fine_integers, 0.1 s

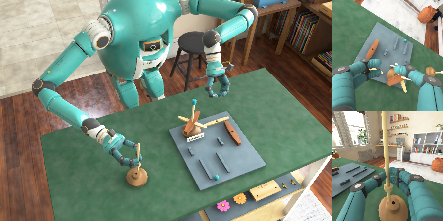R 589 -398 920, 95 30 -10, 30 -95 2, 2, tips 0 -10 145, 12 10 147, -12 10 147. L 578 15 986, 58 -25 -77, 4 -94 34, 24, tips 0 21 130, 12 -20 131, -12 -20 131. Base. Camera 1143 -679 1864, -54 40 -74, 60 80 0
58945,-39826,91999,-21675,-3490,-19680,247,0,-1005,14541,1152,954,14662,-1151,951,14660,57806,1483,98628,26844,2075,8551,2378,0,2093,12967,1152,-1996,13080,-1151,-1996,13079,0,0,0

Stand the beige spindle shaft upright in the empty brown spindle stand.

58626,-40437,91913,-20746,-3174,-20371,0,0,110,14037,1152,176,14367,-1151,173,14366,57812,1487,98633,26849,2077,8555,2400,0,2100,13028,1151,-2003,13128,-1152,-2003,13128,2,-17,2
